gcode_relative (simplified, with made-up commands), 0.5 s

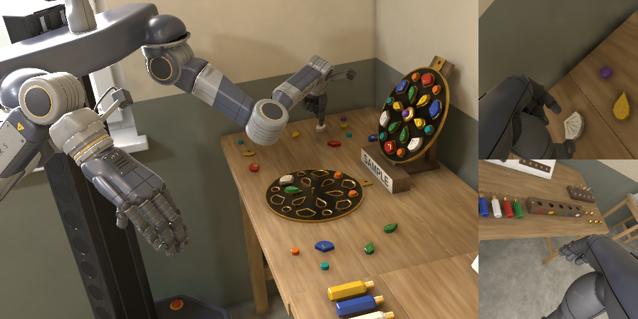R 478 -349 314, 0 0 -100, 100 0 0, 96, tips 15 -12 123, 21 106 124, 4 106 125, -13 107 122, -28 104 102. L 298 639 43, 0 0 -100, 58 -82 0, 25, tips 15 -19 124, 15 -75 125, 6 -43 74, -10 -41 66, -22 -39 59. Base. Camera 969 -790 752, -51 72 -47, 84 52 -12

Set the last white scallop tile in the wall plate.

T2 G91 G1 X-2.4 Y3.3 Z-1.9 A0.0 B0.0 C0.0 S25.1
